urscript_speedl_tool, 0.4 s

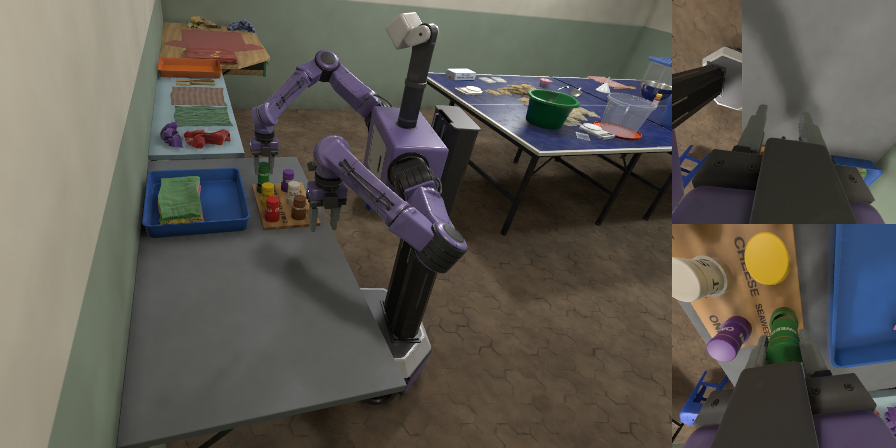R -184 750 1394, 0 100 0, -96 0 -29, 42. L 38 639 918, 0 100 0, -96 0 -29, 47. Base. Camera 1632, 6 57 82, 99 -11 0

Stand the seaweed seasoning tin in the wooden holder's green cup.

speedl(in_tool([0.000, 0.000, 0.006, 0.00, 0.00, 0.00]), a=5) # right
rq_move(155) # right
speedl(in_tool([0.000, 0.000, 0.000, 0.00, 0.00, 0.00]), a=5) # left
rq_move(127) # left
set_base([0.000, 0.000, 0.000])
